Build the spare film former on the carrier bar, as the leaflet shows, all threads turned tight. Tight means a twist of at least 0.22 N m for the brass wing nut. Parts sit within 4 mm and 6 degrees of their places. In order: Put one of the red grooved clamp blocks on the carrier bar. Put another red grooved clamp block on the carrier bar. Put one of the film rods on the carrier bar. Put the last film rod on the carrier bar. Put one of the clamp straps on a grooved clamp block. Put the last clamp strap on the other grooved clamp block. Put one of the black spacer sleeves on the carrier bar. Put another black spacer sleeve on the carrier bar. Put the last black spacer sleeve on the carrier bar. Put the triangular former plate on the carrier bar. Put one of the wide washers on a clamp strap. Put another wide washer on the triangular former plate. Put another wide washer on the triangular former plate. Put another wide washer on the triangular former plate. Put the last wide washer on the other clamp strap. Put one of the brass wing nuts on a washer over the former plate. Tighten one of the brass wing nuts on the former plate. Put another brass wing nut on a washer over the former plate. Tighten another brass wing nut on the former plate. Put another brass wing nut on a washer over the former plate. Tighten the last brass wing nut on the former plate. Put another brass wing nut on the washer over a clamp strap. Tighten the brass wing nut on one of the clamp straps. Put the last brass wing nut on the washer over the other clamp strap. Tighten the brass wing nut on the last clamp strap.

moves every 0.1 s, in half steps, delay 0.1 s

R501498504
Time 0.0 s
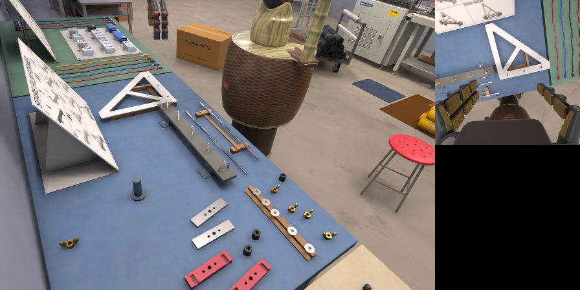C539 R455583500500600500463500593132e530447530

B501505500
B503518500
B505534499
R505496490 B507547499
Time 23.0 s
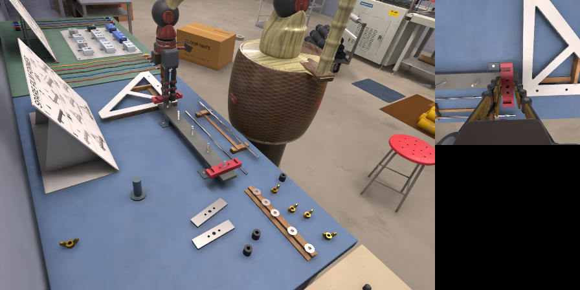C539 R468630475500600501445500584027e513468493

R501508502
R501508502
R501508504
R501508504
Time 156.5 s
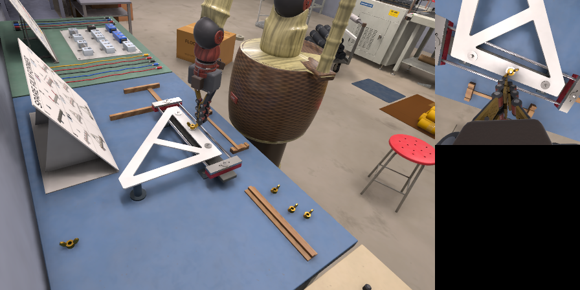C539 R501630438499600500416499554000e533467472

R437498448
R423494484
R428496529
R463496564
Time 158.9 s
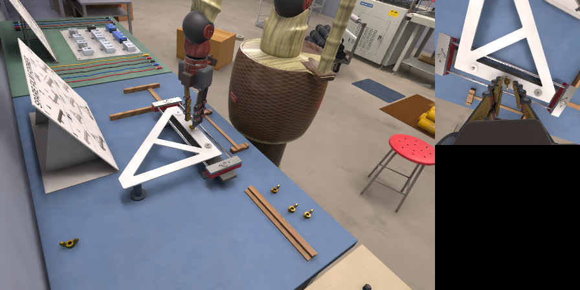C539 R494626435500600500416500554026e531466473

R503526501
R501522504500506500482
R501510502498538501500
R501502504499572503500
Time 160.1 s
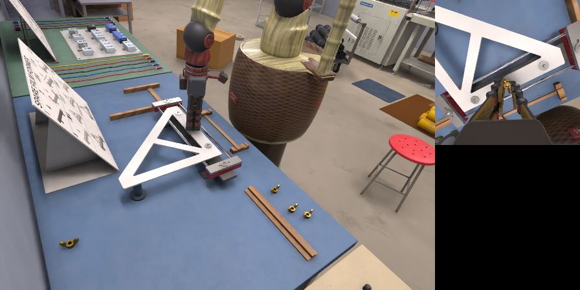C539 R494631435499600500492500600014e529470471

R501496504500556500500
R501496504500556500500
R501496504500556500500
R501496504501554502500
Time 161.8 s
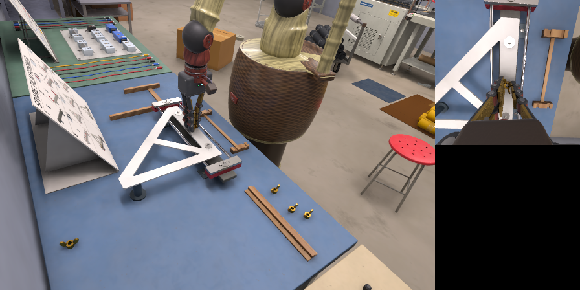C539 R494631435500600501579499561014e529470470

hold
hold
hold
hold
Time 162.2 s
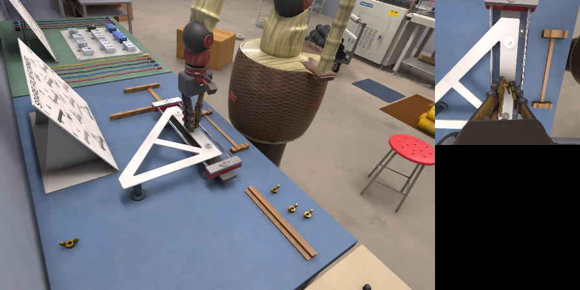C539 R494631435500600501579499562018e529470470

hold
R499492503
R499472504
R511454496498498501505
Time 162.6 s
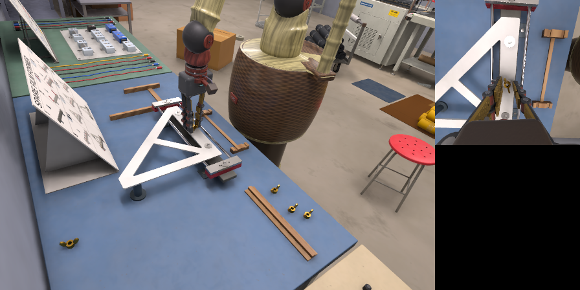C539 R494631435500600501578499562025e529470470

R541444473498490501500
R575452448500474500500
R598468430502452499500
R608484422502434499500
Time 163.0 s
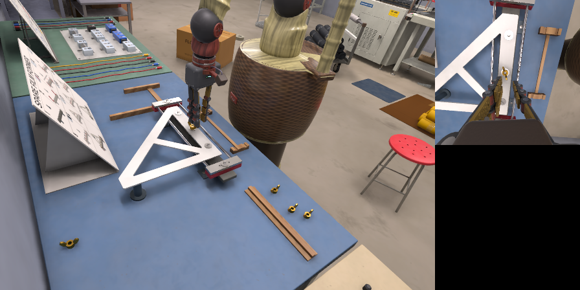C539 R501622430500600500573500568026e537464472

R612494419499422498500
R612496421499418496500
R612496421499416496500
R612498421499416496500
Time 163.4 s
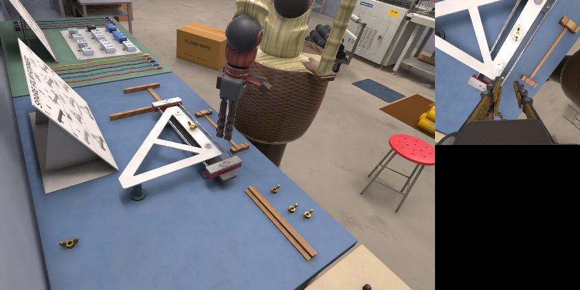C539 R523620413499600501532499595030e549463464

R614506420499416496500
R611518423499418496500
R604540428497420497500
R588560438497428497500
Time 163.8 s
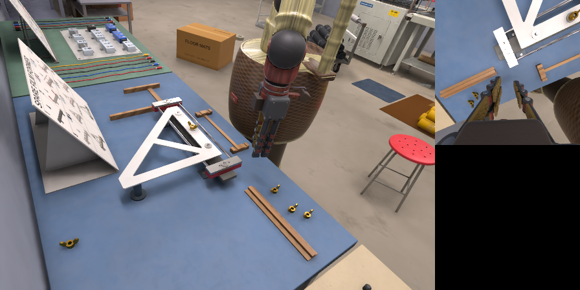C539 R545621397499600501475498597030e560467455

R561574458497448499500
R536574477499468498500
R516560492497484497500
R506538500
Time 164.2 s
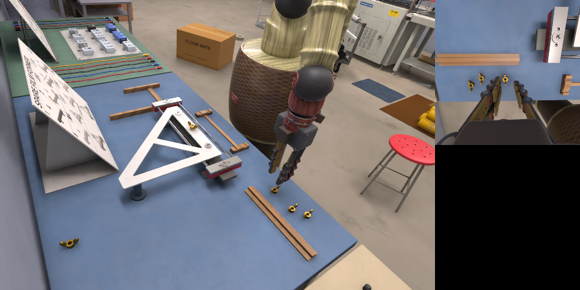C539 R559635387498600501441498581030e566478443

R501516504
hold
R501498502500500500500
hold
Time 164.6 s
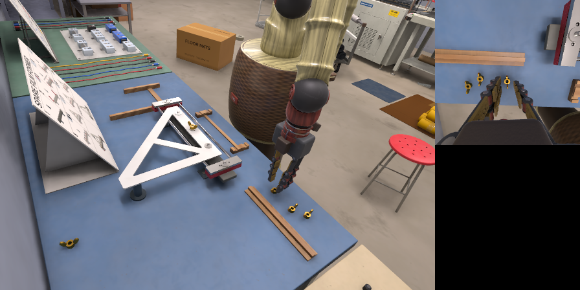C539 R559640386500600500439500579030e565481440

hold
R501510504
R502520506498502501500
R502528506
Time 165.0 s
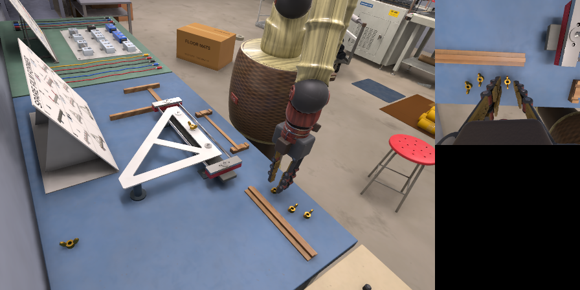C539 R559641386500600500439500579030e565482440

R503526501
R501522502
R501514502500500500477
R501504502
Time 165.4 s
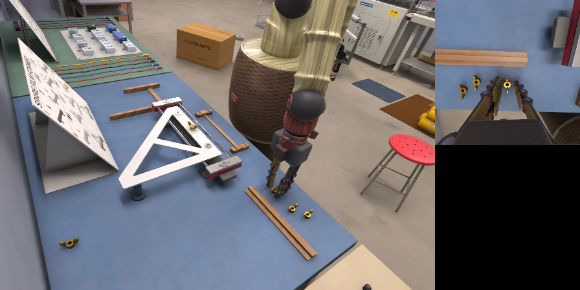C539 R559647386499600500439500579030e565486437

hold
hold
hold
hold
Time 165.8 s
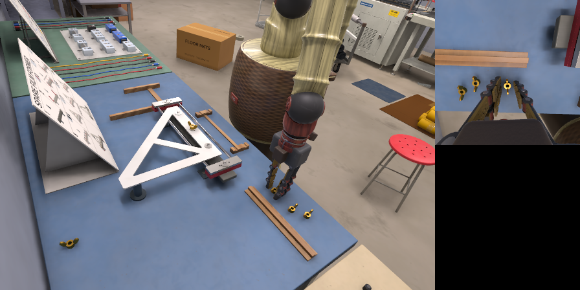C539 R559648386500600500439500580029e565487436

hold
hold
hold
hold
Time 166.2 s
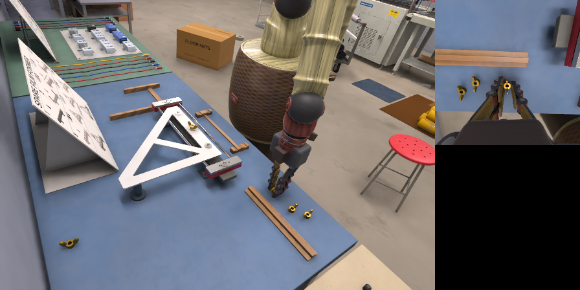C539 R559648386500600500439500580014e565487436

R501492504
R501476504
R498454505500496500500
R489422510500486500500
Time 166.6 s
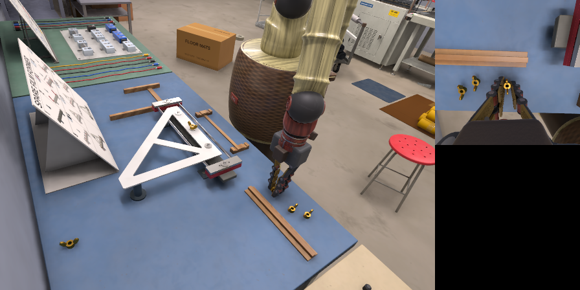C539 R559647387500600500439500580014e565486437

R474400524500472500500
R452398544500450500500
R431414562500430500500
R414442576502418499500
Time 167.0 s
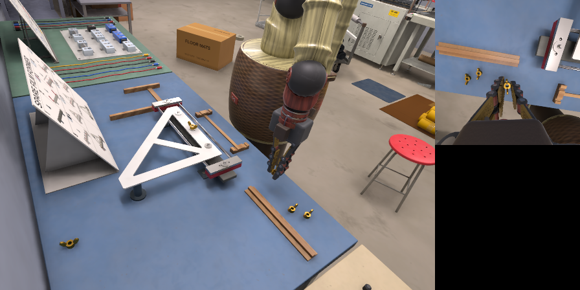C539 R555630391500600499425501567014e563473448

R404466582503414501500
R399486588503412501500
R400494590501410502500
R401498592501410502500
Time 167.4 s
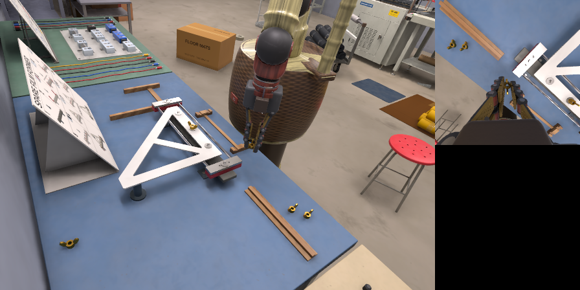C539 R536622407501600499401501514014e554465461

R401498592501410504500
R398498590501410504500
R398498590501410504500
R399498592501412502500
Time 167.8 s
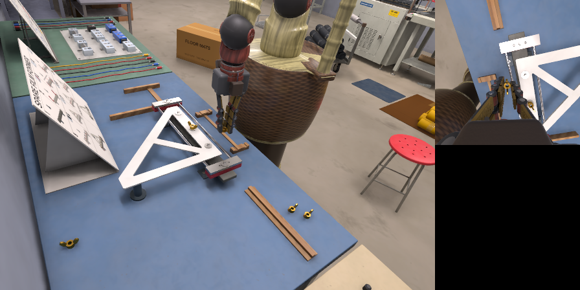C539 R516622424501600498411500454014e544463470

R398498590501412504500
R400500590501420504500
R403504587501430504500
R414510576503452501500
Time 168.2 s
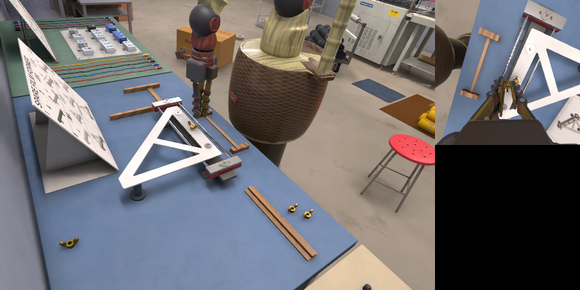C539 R496622442501600498452499412014e533463479

R431514562503470501500
R456518543503486503500
R475518526501494504500
R491512511
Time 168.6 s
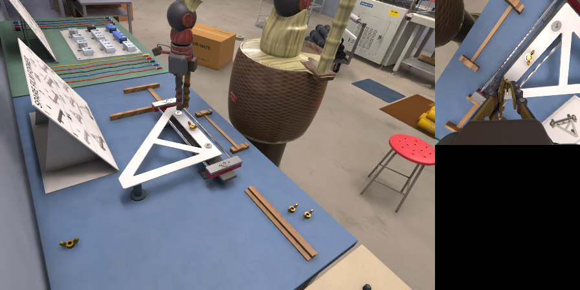C539 R481625455501600499475500403014e524465484

hold
hold
hold
R499502503
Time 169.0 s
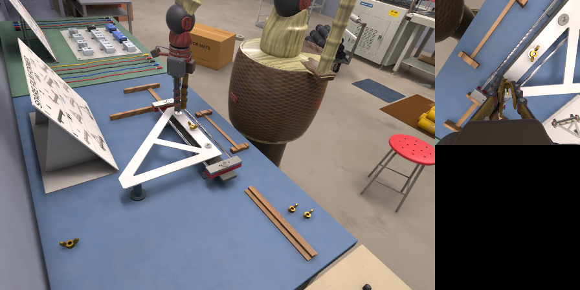C539 R480627456500600500475500403014e523467484

R499508503
R499510503
R501508502499508503500
R501504504501546502500
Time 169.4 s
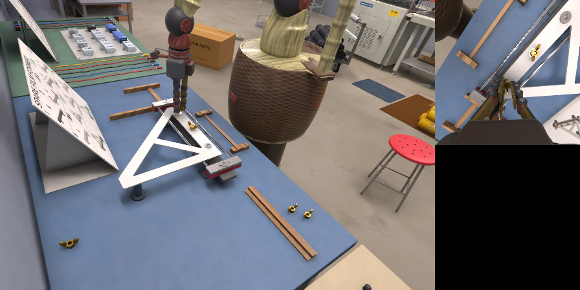C539 R480629456500600500475500403014e522468483

R501500504500590500500
R499498503499616498500
R499498503500620500500
R499498503501620502500
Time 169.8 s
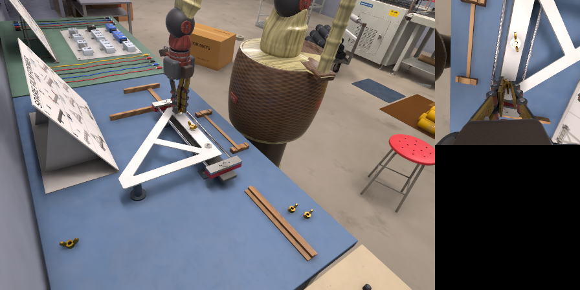C539 R480630456500600500424500435014e521468483

R499498504501620502500
R499498504500622500500
R499498504500622500500
R499498504501620502500
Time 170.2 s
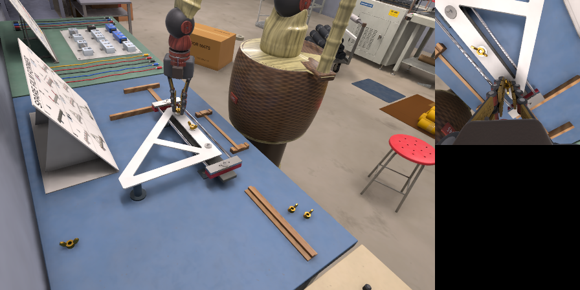C539 R480630456500600500401500513014e521468483

R499496504501612502500
R499494504501574502500
R499490504500532500500
hold
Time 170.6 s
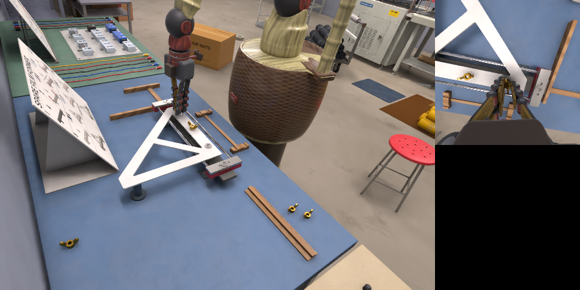C539 R480630456500600500428500569014e521468483

hold
R501496504
hold
R501496504500500500500
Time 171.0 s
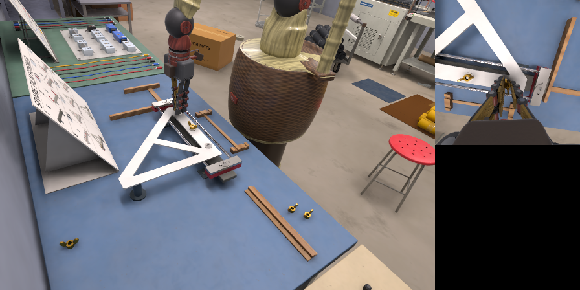C539 R480630456500600500429500570014e521468483

hold
R501496502
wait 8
R501496502500500500512
hold
hold
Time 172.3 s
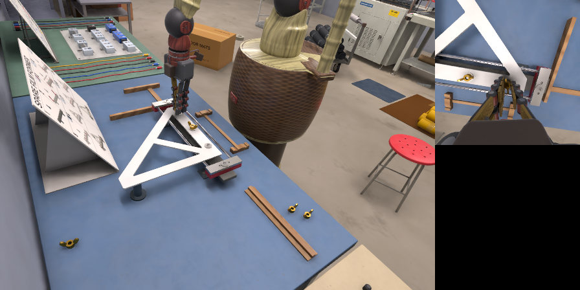C539 R480630456501600500429500570014e521469483

hold
hold
R503498503
R501492504
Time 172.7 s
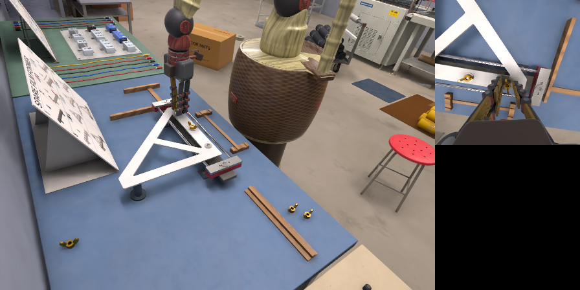C539 R480630456501600501429500570026e521468483

R501480504499500503500
R501470504
R503468503
R504476494500500500474
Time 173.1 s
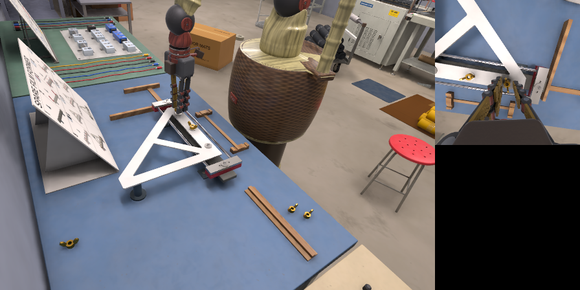C539 R480627456500600500429500570026e523466484

R511486482
R517496471
R522506467
R503514472
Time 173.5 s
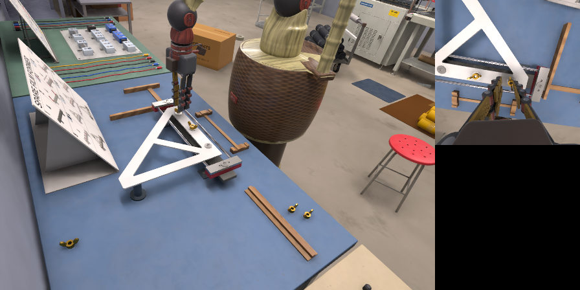C539 R482624453499600500429499570026e526465483

R458522483
R429524503
R429512539
R466500567
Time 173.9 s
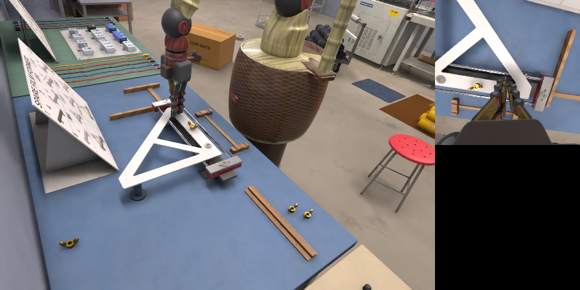C539 R476628449500600501429499570000e520470479

R515494580
R558494571
R580496553
R573496515
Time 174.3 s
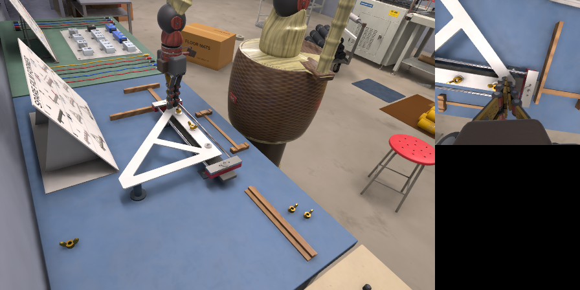C539 R476629462500600500429500570000e520468487

R560500471
R531500436
R496500421
R459496430
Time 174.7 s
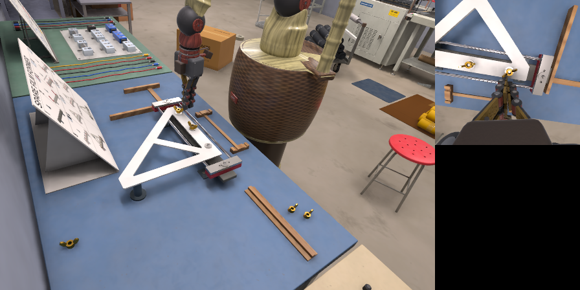C539 R487629459499600500429499570000e526466484

R430496457
R420496494
R433498538
R466496567
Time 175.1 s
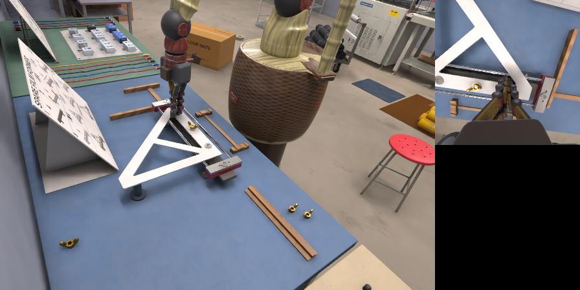C539 R476629449500600501429499570000e520470479

R514496578
R556496570
R580496553
R574496517
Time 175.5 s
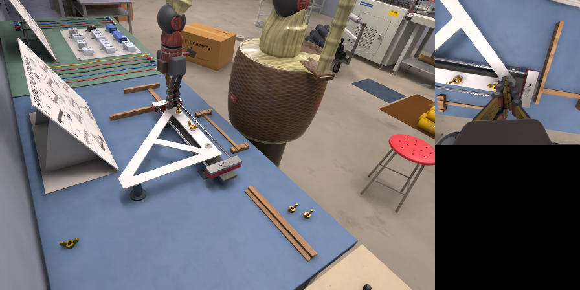C539 R476629462500600500429500570000e520468486

R560500471
R531500436
R496500421
R459498430
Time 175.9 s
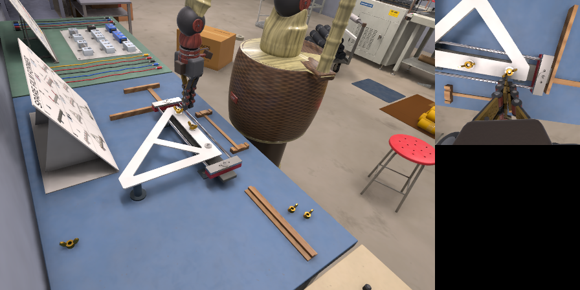C539 R487629459499600500429499570000e525466484

R429498455
R420496494
R431496539
R466496567
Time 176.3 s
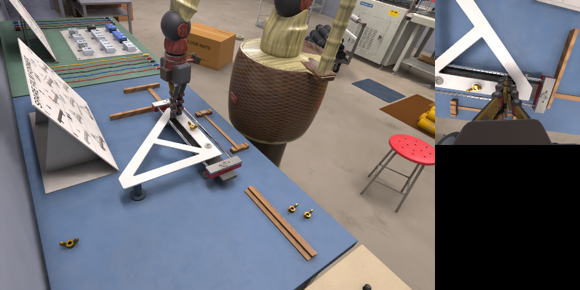C539 R476630449500600501429499570000e520470479

R515496575
R558496569
R578496553
R574496517
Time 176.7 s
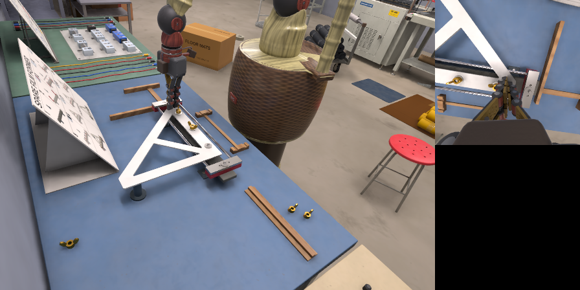C539 R476629462500600500429500570000e520468486

R560500471
R531500436
R496500421
R459498430
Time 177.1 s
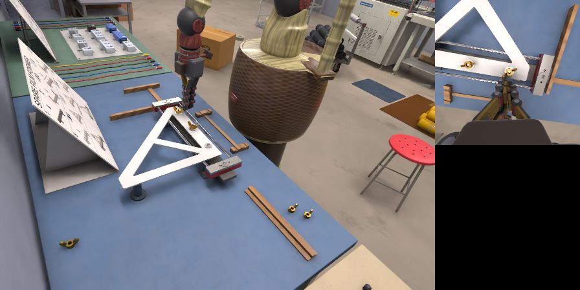C539 R487630459499600500429499570000e525466484

R429498455
R420496494
R430496537
R465496565
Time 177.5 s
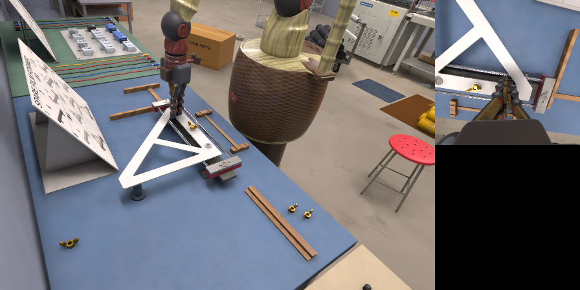C539 R476630449500600501429499570000e520471479

R514496576
R556496570
R578496553
R574496519
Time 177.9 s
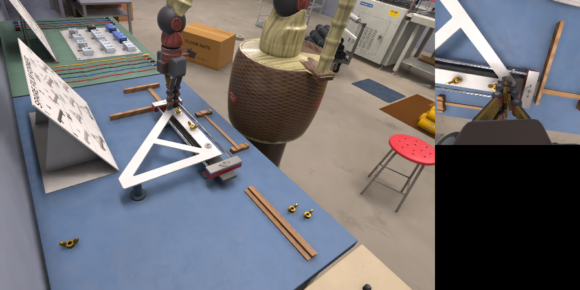C539 R475630462500600500429500570000e519468486

R560500473
R531500436
R498500420
R461498429
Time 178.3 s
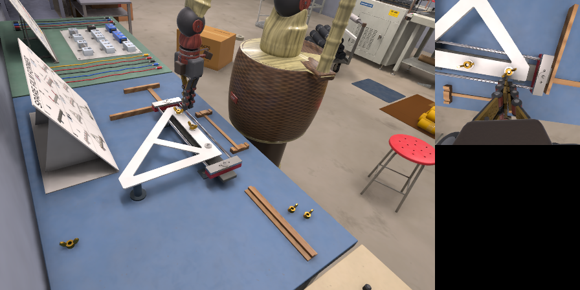C539 R487630459499600500429499570000e525467484

R431498454
R419496492
R430496537
R465496565
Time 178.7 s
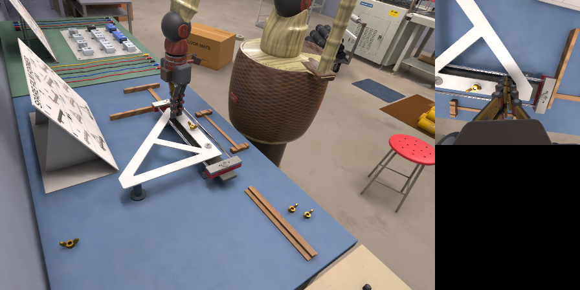C539 R476630449500600501429499570000e519471479

R514496576
R556496570
R576496554
R566490532
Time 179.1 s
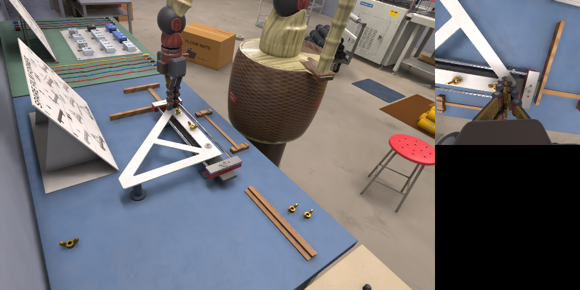C539 R476630462500600500429500570000e519469486

R539476516
R508468497500500500526
R488474477
R481488462
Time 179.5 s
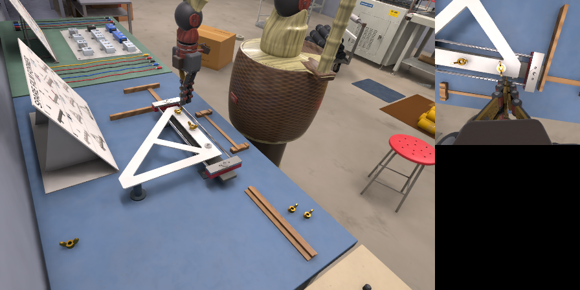C539 R484626465499600500429499570000e526464489

R478496455
R482498462
hold
hold
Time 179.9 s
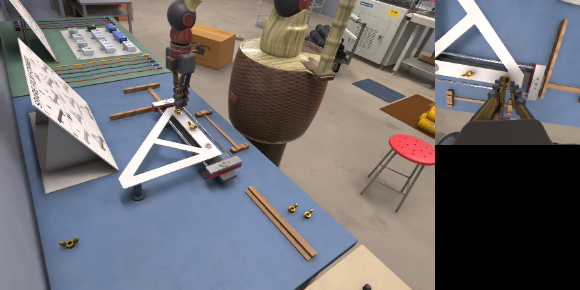C539 R480626457499600500429499570014e524465485

hold
hold
hold
R500498500
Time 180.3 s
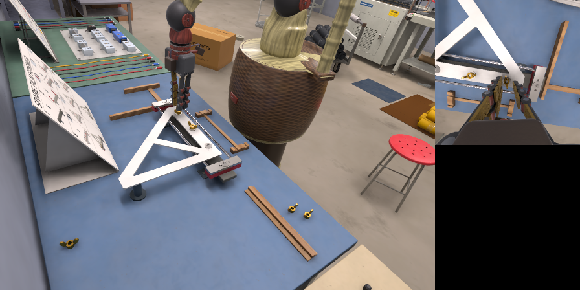C539 R480625457499600500429499570026e524465485

hold
hold
hold
R503508501
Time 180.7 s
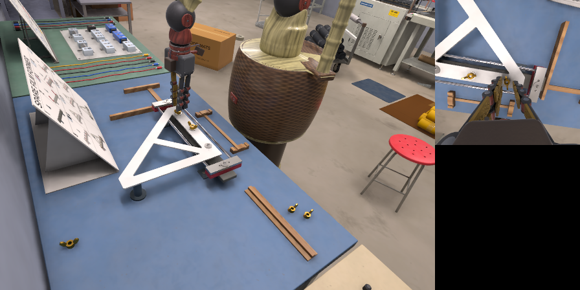C539 R480625456499600500429499570026e524465485

R503520501
R503526501
R501522502500506500482
R501512504500538500500
